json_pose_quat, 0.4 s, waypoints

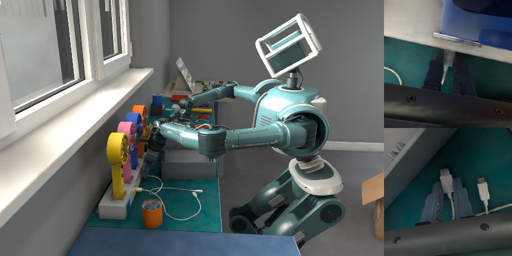R 480 -278 15, 16 29 -94, 88 -47 1, 15. L 598 78 33, 34 -1 -94, -3 -100 0, 15. Base. Camera 402 1183 631, 1 -94 -34, -100 -2 2
{"right": {"position": [0.480, -0.278, 0.015], "rotation": [0.085, -0.844, -0.508, -0.146], "gripper": 0.015}, "left": {"position": [0.598, 0.078, 0.033], "rotation": [0.004, 0.985, -0.013, 0.171], "gripper": 0.015}, "base": [0.000, 0.000, 0.000]}

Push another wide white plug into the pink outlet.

{"right": {"position": [0.481, -0.278, 0.015], "rotation": [0.085, -0.843, -0.509, -0.150], "gripper": 0.000}, "left": {"rotation": [0.004, 0.985, -0.013, 0.172], "gripper": 0.000}}
